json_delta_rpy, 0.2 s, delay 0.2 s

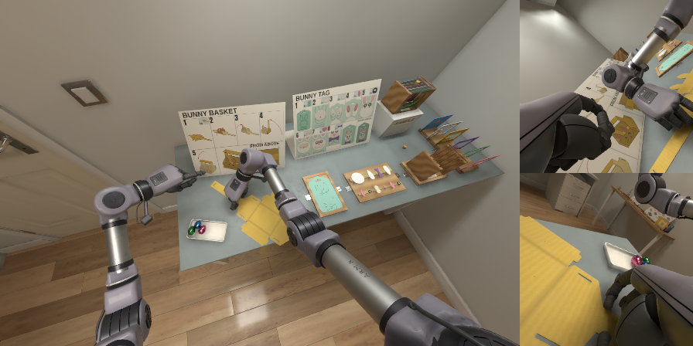R 507 -3 -2, -2 3 -100, -58 82 3, 16, tips 15 26 108, 23 68 110, 5 45 63, -12 43 56, -28 41 51. L 564 154 162, 34 -32 -89, -31 85 -42, 0, tips 33 -78 95, 26 -110 121, 5 -40 64, -11 -37 59, -27 -36 55. Base. Camera 224 -18 728, 47 -13 -87, -27 -96 0

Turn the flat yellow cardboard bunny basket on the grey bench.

{"right": {"position": {"x": 0.0, "y": 1.1, "z": 0.0}, "rotation": {"roll": -0.1, "pitch": 0.0, "yaw": 0.3}, "grip": 0.01}}
